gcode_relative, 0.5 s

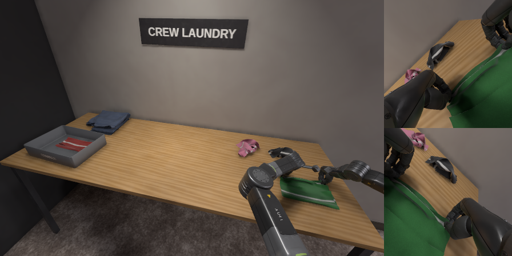R 725 -62 18, 4 0 -100, 99 17 4, 0, tips 14 45 121, 16 59 126, 3 57 125, -13 51 122, -28 53 109. L 719 128 18, 4 0 -100, -99 11 -4, 0, tips 16 -52 119, 17 -58 126, 4 -53 124, -13 -50 122, -28 -52 110. Base. Camera -111 460 733, 84 21 -50, 25 -97 2

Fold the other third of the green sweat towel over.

T1 G91 G1 X-14.0 Y-0.6 Z14.2 A0.2 B-2.0 C-0.2 S0.0
T2 G91 G1 X-14.5 Y0.2 Z14.2 A-0.2 B-2.0 C0.0 S0.0
